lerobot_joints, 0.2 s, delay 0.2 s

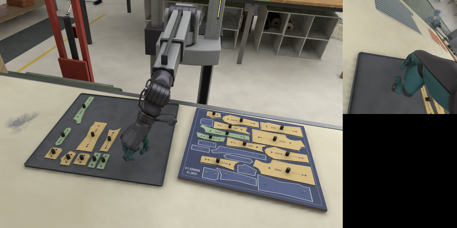R joints 1 85 171 -24 -56 43, 797 -64 41, -1 0 -100, 81 -58 -1, 8, tips 17 29 104, 18 67 105, 6 36 87, -8 32 78, -18 32 70. Torso joints 599. Base. Camera 1341 106 685, -78 -8 -62, -14 99 4
{"j1.pos": 1.2, "j2.pos": 85.0, "j3.pos": 171.5, "j4.pos": -24.1, "j5.pos": -55.9, "j6.pos": 42.8, "grip.pos": 8, "thumb_x.pos": 17.3, "thumb_y.pos": 28.7, "thumb_z.pos": 103.9, "index_x.pos": 17.9, "index_y.pos": 67.2, "index_z.pos": 105.5, "middle_x.pos": 6.2, "middle_y.pos": 35.8, "middle_z.pos": 86.7, "ring_x.pos": -8.4, "ring_y.pos": 31.6, "ring_z.pos": 78.1, "little_x.pos": -18.2, "little_y.pos": 32.2, "little_z.pos": 70.0, "t1.pos": 598.8, "forward.pos": 0.0, "left.pos": 0.0, "turn_left.pos": 0.0}

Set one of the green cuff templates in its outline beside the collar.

{"j1.pos": 8.3, "j2.pos": 84.9, "j3.pos": 190.4, "j4.pos": -24.2, "j5.pos": -55.2, "j6.pos": 42.6, "grip.pos": 8, "thumb_x.pos": 17.2, "thumb_y.pos": 28.8, "thumb_z.pos": 103.9, "index_x.pos": 17.9, "index_y.pos": 67.1, "index_z.pos": 105.4, "middle_x.pos": 6.1, "middle_y.pos": 36.0, "middle_z.pos": 86.9, "ring_x.pos": -8.5, "ring_y.pos": 31.5, "ring_z.pos": 78.0, "little_x.pos": -18.0, "little_y.pos": 32.4, "little_z.pos": 70.5, "t1.pos": 598.8, "forward.pos": 0.1, "left.pos": 0.0, "turn_left.pos": 0.0}
